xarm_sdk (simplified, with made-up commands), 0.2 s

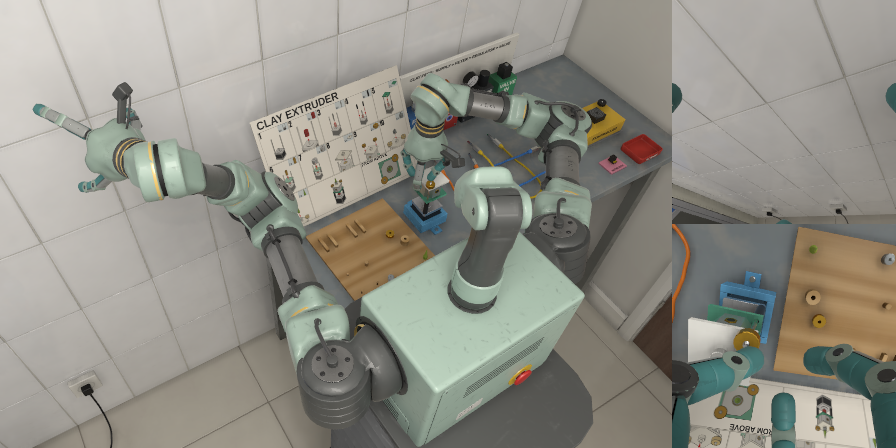R 443 -279 202, 0 0 -100, 35 94 0, 33, tips 0 -25 147, 21 12 147, -21 12 146. L 572 356 542, 91 24 -35, 25 -97 -2, 142, tips 0 82 147, 71 -41 147, -71 -41 147. Base. Camera -253 419 1236, 52 -35 -78, -54 -84 1
right.set_servo_cartesian([443.2, -278.8, 201.7, -179.9, 0.0, 159.8])
right.set_gripper_position(196)
right.move_thumb(0.0, -24.5, 146.7)
right.move_index(20.9, 12.1, 146.6)
right.move_middle(-21.5, 11.9, 146.4)
left.set_servo_cartesian([571.7, 355.9, 542.3, -176.7, -69.6, 11.4])
left.set_gripper_position(850)
left.move_thumb(0.0, 82.0, 146.6)
left.move_index(71.1, -41.0, 146.5)
left.move_middle(-71.1, -41.0, 146.5)
base.move(0.0, 0.0, 0.0)

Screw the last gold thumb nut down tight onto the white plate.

right.set_servo_cartesian([447.2, -259.4, 190.7, -180.0, -0.1, 189.5])
right.set_gripper_position(198)
right.move_thumb(0.0, -24.3, 146.8)
right.move_index(20.6, 12.1, 146.6)
right.move_middle(-21.0, 11.5, 146.3)
left.set_servo_cartesian([571.7, 355.4, 542.4, -176.8, -69.6, 11.4])
base.move(0.0, 0.2, 0.0)
